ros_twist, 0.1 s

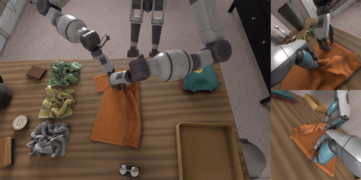R 518 -138 801, 0 0 -100, 76 65 0, 26, tips 22 35 153, 30 83 154, 6 81 154. L 616 -37 859, -1 1 -100, -10 99 1, 0, tips 21 -47 154, 30 -66 156, 6 -61 154. Base. Camera 964 158 1641, -39 -13 -91, -19 98 -6

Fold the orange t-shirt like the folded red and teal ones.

right_twist: {linear: {x: 0.000, y: 0.000, z: 0.000}, angular: {x: 0.00, y: 0.00, z: 0.00}}
right_gripper: {position: 0.027}
right_thumb: {thumb_x: 0.000, thumb_y: 0.000, thumb_z: 0.000}
right_index: {index_x: 0.000, index_y: 0.000, index_z: 0.000}
right_middle: {middle_x: 0.000, middle_y: 0.000, middle_z: 0.000}
left_twist: {linear: {x: -0.015, y: 0.073, z: 0.046}, angular: {x: 0.00, y: 0.00, z: 0.00}}
left_gripper: {position: 0.000}
left_thumb: {thumb_x: 0.000, thumb_y: 0.000, thumb_z: 0.000}
left_index: {index_x: 0.000, index_y: 0.000, index_z: 0.000}
left_middle: {middle_x: 0.000, middle_y: 0.000, middle_z: 0.000}
cmd_vel: {linear: {x: 0.000, y: 0.000}, angular: {z: 0.00}}
